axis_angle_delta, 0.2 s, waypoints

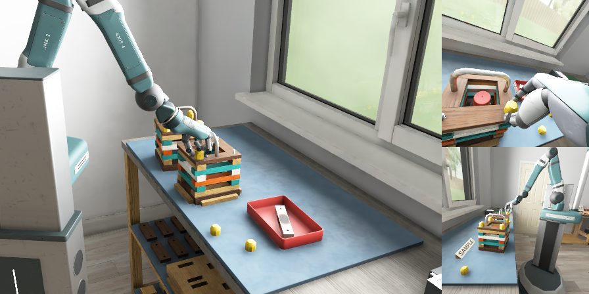R 210 -406 176, 33 -8 -94, -11 -99 4, 15, tips 14 24 125, 15 64 126, 7 44 74. Base. Camera -1035 -507 714, 92 3 -38, 4 -100 3

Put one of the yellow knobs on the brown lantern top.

position: 0.1 -0.1 0.2; rotation: -0.05 0.64 0.77 23.9; gripper: 2.1; thumb: 0.1 -0.4 0.0; index: 0.0 0.4 0.0; middle: 0.0 0.0 0.0
base: 0.0 0.0 0.0
